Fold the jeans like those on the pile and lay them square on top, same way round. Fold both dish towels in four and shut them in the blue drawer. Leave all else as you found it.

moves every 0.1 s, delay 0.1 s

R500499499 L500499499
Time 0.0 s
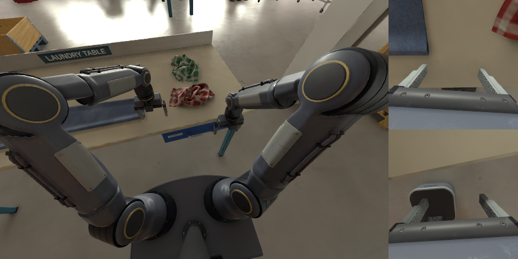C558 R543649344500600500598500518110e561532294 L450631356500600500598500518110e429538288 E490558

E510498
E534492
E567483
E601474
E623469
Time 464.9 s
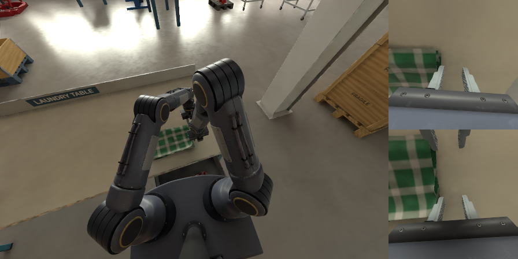C558 R506675350501597522595492531037e516544309 L498675376514598483595492530037e467578321 E488557

R498485497499500501500 L497484499
R497485497 L496484498499500501500
R496485497 L496485497
R494484496500500501500 L494484497500500501500
R492484496 L492484496500500501500
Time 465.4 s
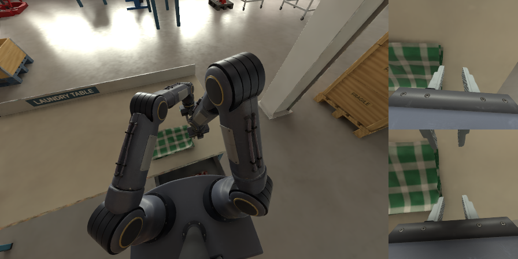C558 R505667349500598522595493531037e522539305 L497667375513597482595493530037e465574319 E488557

R491485495500500501500 L491485497500500502500
R492488496 L492488497
R494492497500500501500 L493491497
R496495498
hold
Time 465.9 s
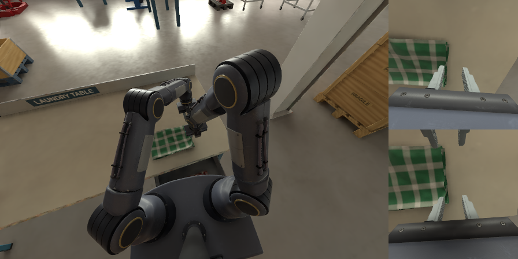C558 R502662347499598521595495531037e524537301 L493661374511598482595495530037e464570318 E488557

hold
hold
hold
R501499500499498500503 L488499497500496501500
R501499500498495500504 L475499494501493502504
R501499501498492501500 L461499491501489502500
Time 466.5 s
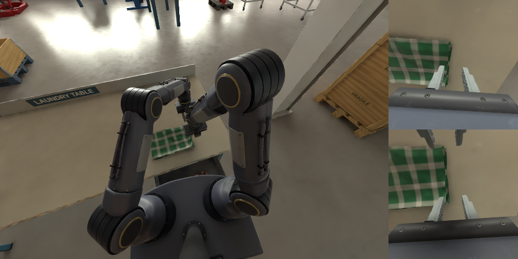C558 R502661348498598520594495534037e526537302 L488661373511598483594496535037e462567317 E488557

R501499502497490501506 L456500489502486503506
R500498503497489501500 L454500489502484504500
R499499504497489501500 L457501490502483504500
R498499504497487501500 L462501491501483503500e490488492
R497500506497486500504 L467501492501483503503
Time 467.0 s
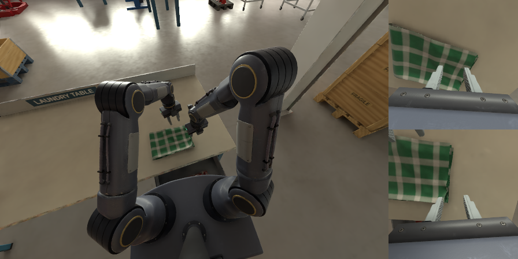C558 R501661350493599514586499552043e534538308 L467662368509599488580499559043e453558312 E488557

R496501507498485499500e513508516 L471501493502484503500
R495502508498484499500e509510516 L473502493502484503500
R493502510498483499500e506511516 L475503493501483502500
R492503511498483498503e502511516 L477504494501483502503
R491504512499483498500 L478505495502483502500
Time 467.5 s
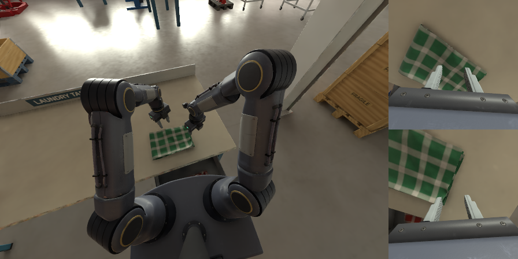C558 R499662355492599508568500574050e538543316 L453664365508599493559501580049e450555309 E488557

R491504513499483498500 L480505495502483502500
R490505513498483498500 L483504495502483502500
R490505512498483498500 L485504495501483502500
R491504512499483498500 L487504496501484503500
R491504511500483499500 L489505497501485502503
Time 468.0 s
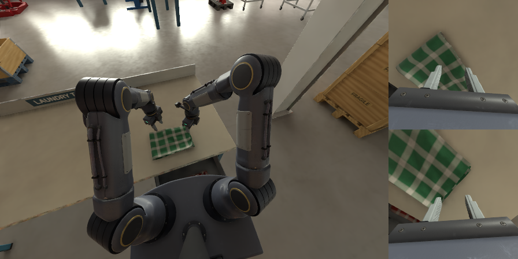C558 R494665362494600503542500591050e538549324 L444666363505600498533500595049e450554308 E488557

R491504510500483499500 L491504497500486502500
R490504510500483498500 L490504496500486502500
R489504511500483498500 L491503496500485501500
R489504511500483498500 L492503496500485501500
R489505510500484498500 L493504497500486502500
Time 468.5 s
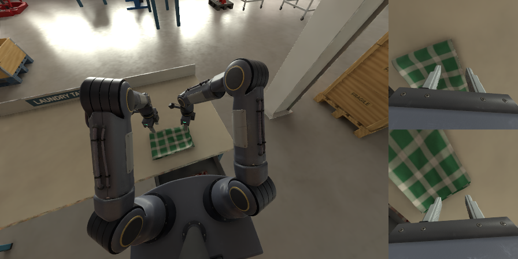C558 R488667367497600501513500599050e535556330 L439669362503600499507501600052e451554308 E488557

R489506510500483498500 L494505497500486502500
R490507510500483499500 L494506497500486501500
R490509509500483499500 L495507497500486501500
R492513507498484498500 L495511497498487501500
R494516505496485498500 L497514497497487500500
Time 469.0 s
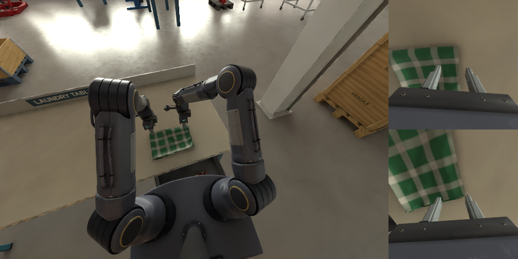C558 R483672372500600499483501598050e531564335 L437672361501600499482501598052e454557310 E488557

R496519504495489498500 L498516497495489500500
R497518502495493499500 L499514498495493499500
R498511500 L500509498497497499500
hold
hold
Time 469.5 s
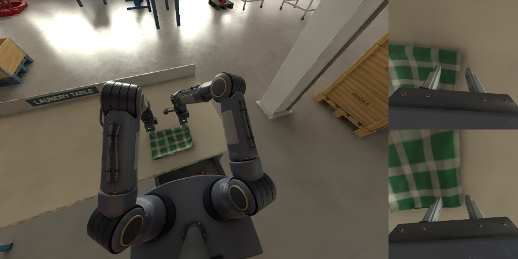C558 R482679374502600492471508596050e529572339 L436679360502600493471508595052e454562314 E488557

hold
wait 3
R501499499 L501499500
hold
hold
hold
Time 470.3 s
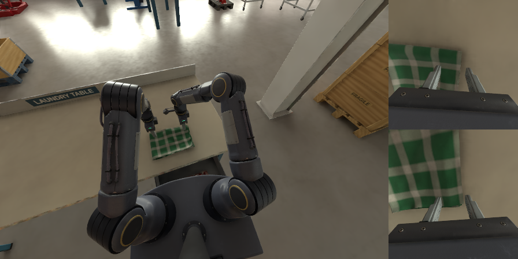C558 R482679374502600493472508596050e529572339 L436678360502600493472508596052e454562314 E488557

R500500500 L500500499
R500507501 L500507499
R500513501 L500513499
R500512500 L500512499
R500506500 L500506499
R500503499 L500502498
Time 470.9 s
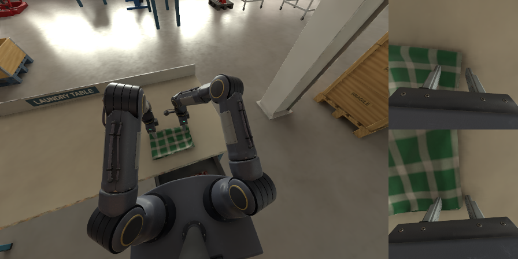C558 R482683374502600492472508596050e528575341 L436683360502600493472508596052e454565316 E488557

R500503499 L500502498
R500503499 L500503499
R500502499 L501503499
R500502499 L501502499
R501503498 L500502499
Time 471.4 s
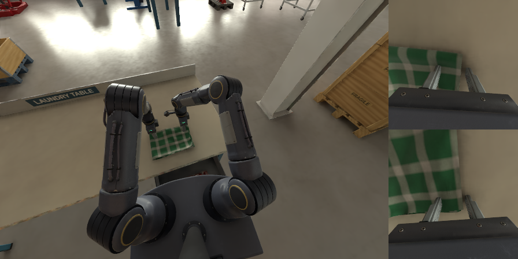C558 R482684374502600493472508596050e528576341 L436684360502600493472508596052e454566317 E488557

L500502499
R501503498500499500492 L500503499500500500490
L501502498
R501502496499500499488 L501502497499500500486
R501502495498500499500 L502502496
